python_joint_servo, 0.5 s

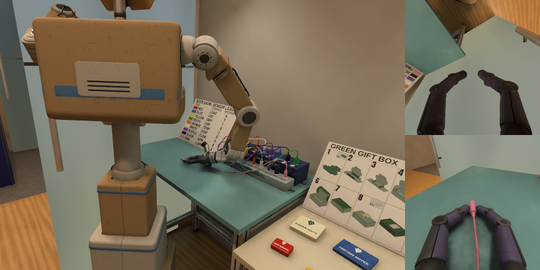R joints 23 42 -99 59 34 42 142, 314 -202 858, 41 86 -30, 90 -43 -1, 9, tips 0 -12 147, 0 13 148. L joints 120 17 -115 135 -72 -5 129, 343 199 1130, 32 10 -94, -27 96 1, 20, tips 0 18 146, 0 -18 147. Torso joints 668. Base. Camera -833 -297 1352, 96 2 -29, 3 -100 3
right.servo_j([0.407, 0.733, -1.736, 1.028, 0.585, 0.731, 2.483])
right.gripper.move(0.009)
right.move_thumb(0.000, -0.012, 0.147)
right.move_index(0.000, 0.013, 0.148)
left.servo_j([2.098, 0.299, -2.007, 2.356, -1.261, -0.090, 2.256])
left.gripper.move(0.020)
left.move_thumb(0.000, 0.018, 0.146)
left.move_index(0.000, -0.018, 0.147)
torso.move(0.668)
base.move(0.000, 0.000, 0.000)

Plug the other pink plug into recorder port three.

right.servo_j([1.025, 1.193, -2.050, 1.746, 0.087, 0.381, 2.375])
right.gripper.move(0.000)
right.move_thumb(0.000, 0.007, 0.137)
right.move_index(0.000, -0.016, 0.131)
left.servo_j([2.104, 0.301, -2.003, 2.364, -1.262, -0.086, 2.262])
left.gripper.move(0.021)
left.move_thumb(0.000, 0.019, 0.146)
left.move_index(0.000, -0.019, 0.146)
torso.move(0.666)
